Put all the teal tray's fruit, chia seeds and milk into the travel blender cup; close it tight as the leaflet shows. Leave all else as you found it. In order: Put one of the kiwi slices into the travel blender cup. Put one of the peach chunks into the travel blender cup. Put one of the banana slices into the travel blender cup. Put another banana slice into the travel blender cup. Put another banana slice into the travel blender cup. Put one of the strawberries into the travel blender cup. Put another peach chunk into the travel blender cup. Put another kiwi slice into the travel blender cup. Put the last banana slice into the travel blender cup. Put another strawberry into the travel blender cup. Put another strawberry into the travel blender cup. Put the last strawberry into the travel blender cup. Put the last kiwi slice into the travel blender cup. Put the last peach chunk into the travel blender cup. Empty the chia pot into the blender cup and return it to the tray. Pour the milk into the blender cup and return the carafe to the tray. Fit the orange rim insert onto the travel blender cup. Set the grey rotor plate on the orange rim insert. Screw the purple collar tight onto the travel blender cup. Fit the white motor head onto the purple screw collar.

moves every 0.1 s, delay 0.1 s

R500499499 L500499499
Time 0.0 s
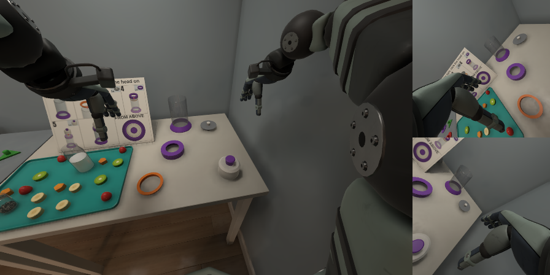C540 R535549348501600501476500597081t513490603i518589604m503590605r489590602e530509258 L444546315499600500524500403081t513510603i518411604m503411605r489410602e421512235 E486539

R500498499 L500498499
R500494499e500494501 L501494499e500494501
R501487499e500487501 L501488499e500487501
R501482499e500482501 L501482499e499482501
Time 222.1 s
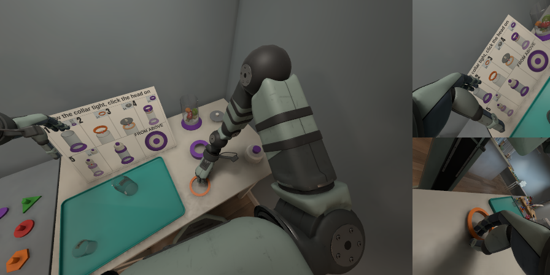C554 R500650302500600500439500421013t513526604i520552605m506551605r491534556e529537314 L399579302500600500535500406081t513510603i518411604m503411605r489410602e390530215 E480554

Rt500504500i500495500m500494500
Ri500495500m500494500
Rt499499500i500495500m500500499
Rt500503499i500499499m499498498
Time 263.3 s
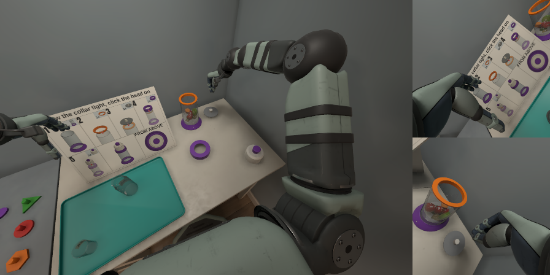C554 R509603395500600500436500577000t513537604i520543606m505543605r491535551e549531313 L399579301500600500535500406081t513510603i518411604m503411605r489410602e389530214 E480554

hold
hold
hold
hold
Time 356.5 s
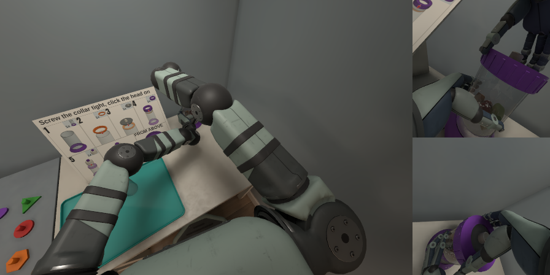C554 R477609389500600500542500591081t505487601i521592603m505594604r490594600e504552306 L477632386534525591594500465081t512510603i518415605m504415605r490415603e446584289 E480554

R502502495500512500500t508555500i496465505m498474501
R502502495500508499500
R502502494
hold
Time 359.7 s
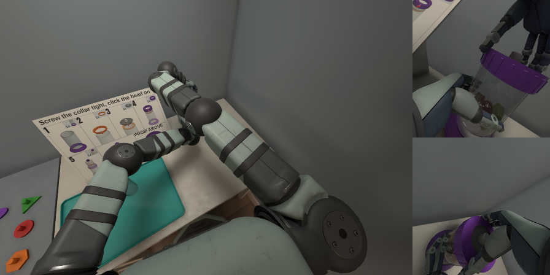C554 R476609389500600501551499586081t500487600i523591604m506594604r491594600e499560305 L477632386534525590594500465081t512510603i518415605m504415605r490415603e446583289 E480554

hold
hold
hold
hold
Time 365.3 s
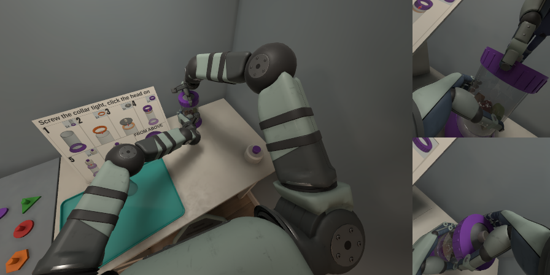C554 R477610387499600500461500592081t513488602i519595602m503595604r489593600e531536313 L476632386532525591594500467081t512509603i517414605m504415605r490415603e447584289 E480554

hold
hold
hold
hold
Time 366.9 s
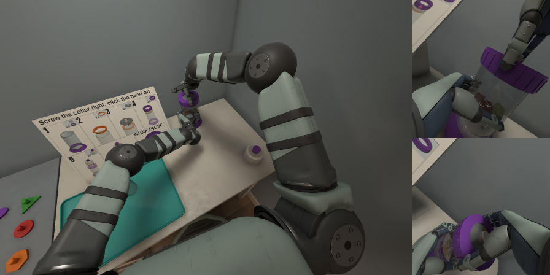C554 R477610387499600500461499592081t513488602i519596601m503595604r489593600e531536313 L476632386532525591594500467081t512509603i517414605m504415605r490415603e447584289 E480554

hold
hold
hold
hold
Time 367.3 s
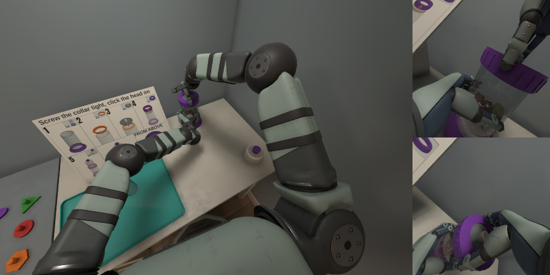C554 R477610387499600500461499592081t513488602i519596601m503595604r489593600e531536313 L476632386532525591594500467081t512509603i517414605m504415605r490415603e447584289 E480554

hold
hold
R500503497499502499500
R499502499499507499500t501542501i498467507m501479502r501495502
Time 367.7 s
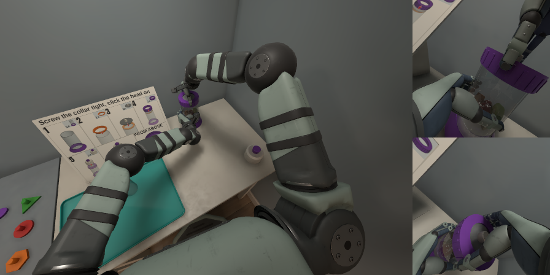C554 R477610387499600500461499592081t513488602i519596601m503595604r489593600e531536313 L476632386532525591594500467081t512509603i517414605m504415605r490415603e447584289 E480554

R499502500499512498500t502547499i498463507m501477502r501494502
R499502500500514498500t503548498
R500502500500515499500t505549499i497464506r500493502
R501502500499516499500t507549499
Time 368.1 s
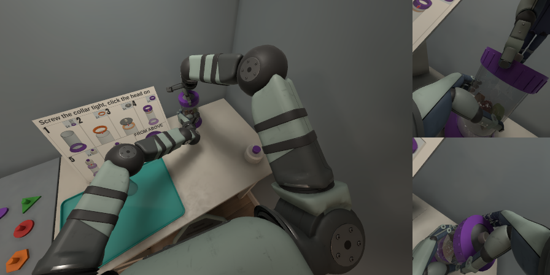C554 R476609388499600501475499597081t505488601i521594602m505595604r490594600e527537313 L476632386533525591594500466081t512509603i518415605m504415605r490415603e447584289 E480554

R502502500499516499500t509549499i496464505
R502502500499513499500
R503503499500511499500
R504502499500510499500t513549500m497476501
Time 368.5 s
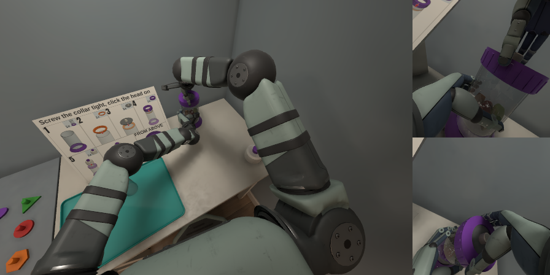C554 R476609388499600500490500599081t497488600i523591603m507594604r491595600e523538311 L477632386534525590594500465081t511509603i518415605m504415605r490415603e446584289 E480554

R504502500499509499500
R504503500499509499500
R504503499500510499500
hold
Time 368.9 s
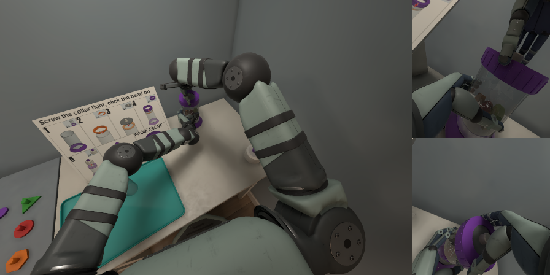C554 R476609388499600500496500600081t494488599i524590604m508594604r491595600e520539311 L477632386535525590593499464081t511509603i518415605m504415605r490415603e446583289 E480554

Rt517552501i493464502m496474500
hold
hold
R504502499
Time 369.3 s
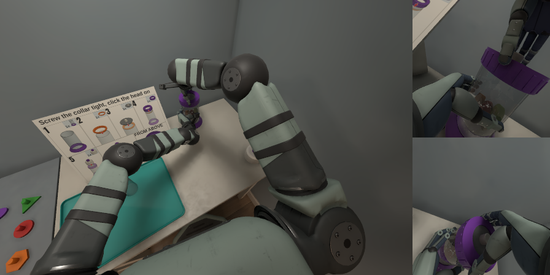C554 R476609388499600500498500600081t492488598i524588604m508594604r491595600e519539311 L477632386535526590593499464081t511510603i518415605m504415605r490415603e446583289 E480554

hold
hold
hold
hold
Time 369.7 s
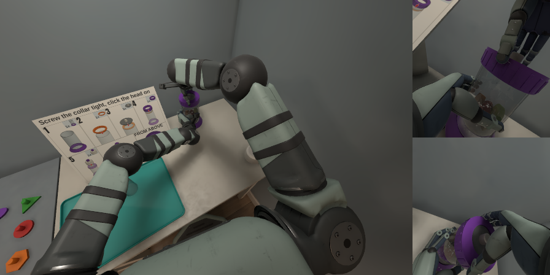C554 R476609388500600500499500600081t495487599i523589604m507594604r491594600e519540311 L477632386534526590594500465081t511510603i518415605m504415605r490415603e446583289 E480554

hold
hold
hold
hold
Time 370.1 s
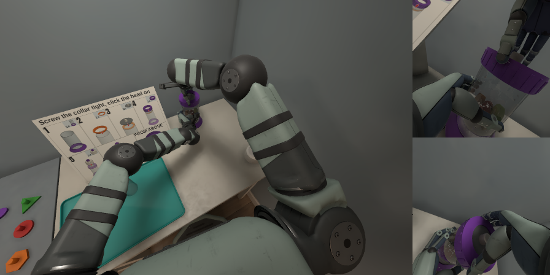C554 R476609388500600500499500600081t495487599i523588604m507594604r491594600e519540311 L477632386534526590594500465081t511510603i518415605m504415605r490415603e446583289 E480554

hold
hold
hold
hold
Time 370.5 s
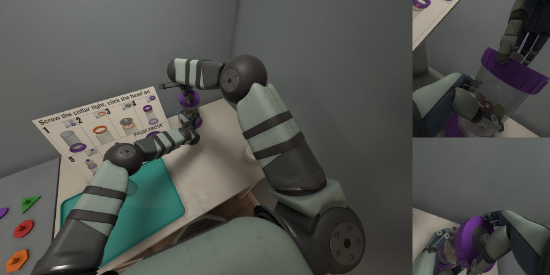C554 R476609388500600499499501600081t495487599i523588604m507594604r491594600e519540311 L477632386534526590594500465081t511510603i518415605m504415605r490415603e446583289 E480554

hold
hold
hold
hold
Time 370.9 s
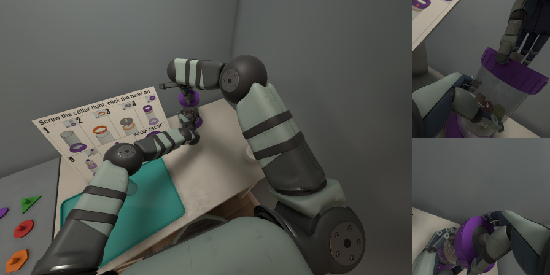C554 R476609388500600499499501600081t495487599i523588604m507594604r491594600e519540311 L477632386534526590594500465081t511510603i518415605m504415605r490415603e446583289 E480554

hold
hold
hold
hold
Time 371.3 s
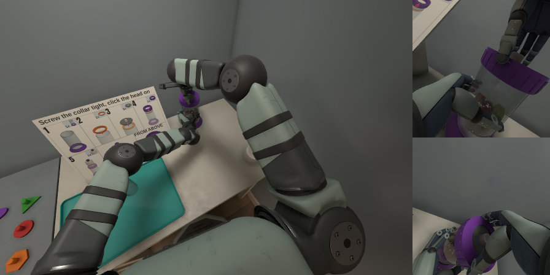C554 R476609388500600499499501600081t495487599i523588604m507594604r491594600e519540311 L477632386534526590594500465081t511510603i518415605m504415605r490415603e446583289 E480554

hold
hold
hold
hold
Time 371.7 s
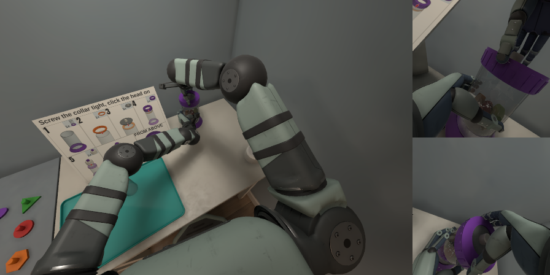C554 R476609388500600499499501600081t495487599i523588604m507594604r491594600e519540311 L477632386534526590594500465081t511510603i518415605m504415605r490415603e446583289 E480554

hold
hold
hold
hold
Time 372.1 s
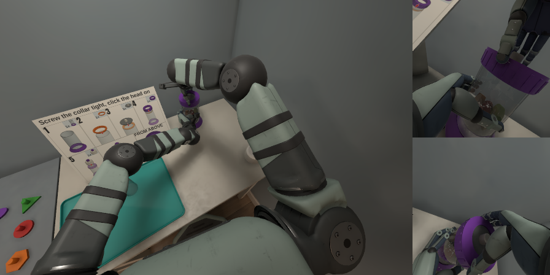C554 R476609388500600499499501600081t495487599i523588604m507594604r491594600e519540311 L477632386534526590594500465081t511510603i518415605m504415605r490415603e446583289 E480554

hold
hold
hold
hold
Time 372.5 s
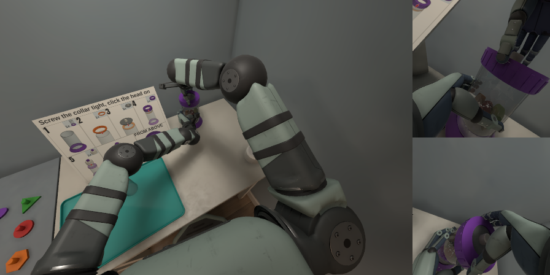C554 R476609388500600499499501600081t495487599i523588604m507594604r491594600e519540311 L477632386534526590594500465081t511510603i518415605m504415605r490415603e446583289 E480554

hold
hold
hold
hold
